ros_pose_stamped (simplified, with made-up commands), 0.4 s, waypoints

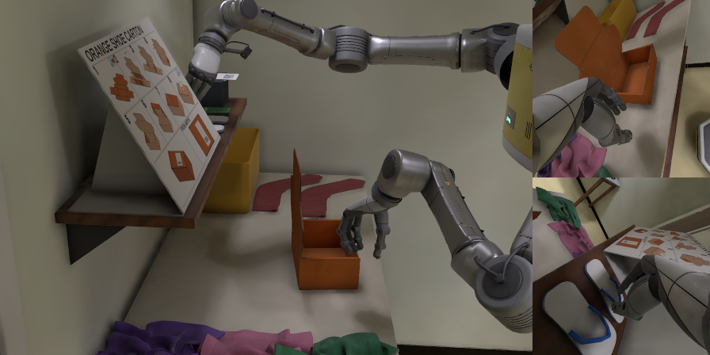R 860 -109 431, 47 3 -88, -7 100 0, 9, tips 16 33 134, 17 68 135, 7 47 80, -11 44 71. L 452 62 158, -6 6 -100, -68 73 9, 40, tips 14 -23 134, 25 -79 135, 7 -78 135, -11 -79 132. Base. Camera 673 1338 803, 0 -94 -35, -100 -1 1
right_pose: {position: {x: 0.8597, y: -0.1093, z: 0.4308}, orientation: {x: -0.033, y: 0.970, z: 0.009, w: 0.241}}
right_gripper: {position: 0.0090}
right_thumb: {thumb_x: 0.0156, thumb_y: 0.0326, thumb_z: 0.1342}
right_index: {index_x: 0.0169, index_y: 0.0685, index_z: 0.1353}
right_middle: {middle_x: 0.0067, middle_y: 0.0472, middle_z: 0.0802}
right_ring: {ring_x: -0.0108, ring_y: 0.0435, ring_z: 0.0714}
left_pose: {position: {x: 0.4515, y: 0.0615, z: 0.1579}, orientation: {x: 0.365, y: -0.930, z: -0.041, w: 0.017}}
left_gripper: {position: 0.0397}
left_thumb: {thumb_x: 0.0139, thumb_y: -0.0226, thumb_z: 0.1344}
left_index: {index_x: 0.0250, index_y: -0.0786, index_z: 0.1355}
left_middle: {middle_x: 0.0066, middle_y: -0.0784, middle_z: 0.1354}
left_ring: {ring_x: -0.0115, ring_y: -0.0789, ring_z: 0.1315}
base: {forward: 0.0000, left: 0.0000, turn_left: 0.000}

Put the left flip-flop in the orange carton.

right_pose: {position: {x: 0.8721, y: -0.1075, z: 0.4068}, orientation: {x: -0.029, y: 0.969, z: 0.006, w: 0.246}}
right_gripper: {position: 0.0092}
right_thumb: {thumb_x: 0.0155, thumb_y: 0.0325, thumb_z: 0.1337}
right_index: {index_x: 0.0168, index_y: 0.0690, index_z: 0.1353}
right_middle: {middle_x: 0.0067, middle_y: 0.0472, middle_z: 0.0800}
right_ring: {ring_x: -0.0108, ring_y: 0.0438, ring_z: 0.0713}
left_pose: {position: {x: 0.4516, y: 0.0616, z: 0.1578}, orientation: {x: 0.364, y: -0.930, z: -0.041, w: 0.017}}
left_thumb: {thumb_x: 0.0143, thumb_y: -0.0227, thumb_z: 0.1346}
left_index: {index_x: 0.0250, index_y: -0.0788, index_z: 0.1355}
left_middle: {middle_x: 0.0066, middle_y: -0.0785, middle_z: 0.1355}
left_ring: {ring_x: -0.0115, ring_y: -0.0790, ring_z: 0.1315}
